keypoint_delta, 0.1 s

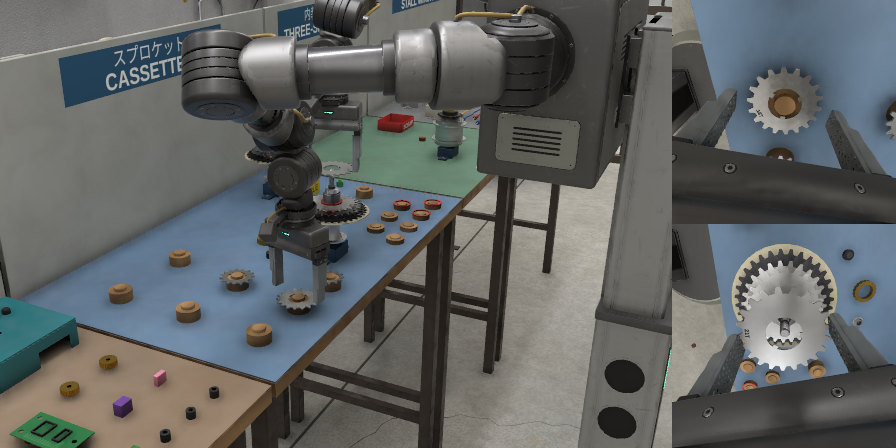R -10 452 1407, 0 100 0, -98 0 21, 83. L -68 602 1183, 0 100 0, -74 0 67, 89. Base. Camera 648, 0 38 93, 100 0 0

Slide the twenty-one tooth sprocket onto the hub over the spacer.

R500529501490499501509499497 L500500500 B500500500
